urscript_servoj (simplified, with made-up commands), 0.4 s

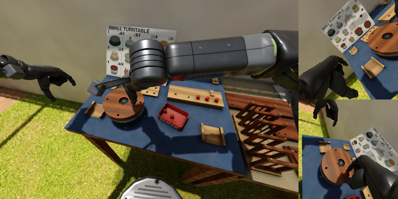R joints 117 12 -90 111 73 -72 71, 416 103 155, 0 0 -100, 83 56 0, 2, tips 15 36 124, 16 61 125, 7 45 62, -10 43 56, -22 42 51. L joints 107 90 -81 115 92 -69 9, 442 398 152, 0 0 -100, -96 30 0, 56, tips 15 2 124, 15 -95 125, 6 -44 74, -10 -40 66, -21 -39 60. Torso joints 187. Base. Head 6 40. Camera 154 11 466, 65 7 -76, 10 -100 -1
right: servoj([2.0492, 0.2084, -1.5755, 1.9409, 1.2765, -1.2641, 1.2373])
right: rq_move(251)
right: set_thumb([0.015, 0.036, 0.124])
right: set_index([0.016, 0.061, 0.125])
right: set_middle([0.007, 0.045, 0.062])
right: set_ring([-0.010, 0.043, 0.056])
right: set_little([-0.022, 0.042, 0.051])
left: servoj([1.8723, 1.5656, -1.4144, 2.0024, 1.5993, -1.2036, 0.1578])
left: rq_move(105)
left: set_thumb([0.015, 0.002, 0.124])
left: set_index([0.015, -0.095, 0.125])
left: set_middle([0.006, -0.044, 0.074])
left: set_ring([-0.010, -0.040, 0.066])
left: set_little([-0.021, -0.039, 0.060])
set_torso([0.187])
set_base([0.000, 0.000, 0.0000])
set_head([0.0989, 0.7015])

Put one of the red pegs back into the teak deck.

right: servoj([2.0683, 0.0156, -1.5688, 1.8699, 1.2611, -1.2964, 1.3622])
right: rq_move(255)
right: set_thumb([0.019, 0.068, 0.108])
right: set_index([0.022, 0.028, 0.108])
right: set_ring([-0.010, 0.044, 0.056])
right: set_little([-0.022, 0.042, 0.050])
left: servoj([1.8722, 1.5634, -1.4143, 2.0043, 1.5971, -1.2042, 0.1618])
left: rq_move(106)
left: set_little([-0.022, -0.039, 0.059])
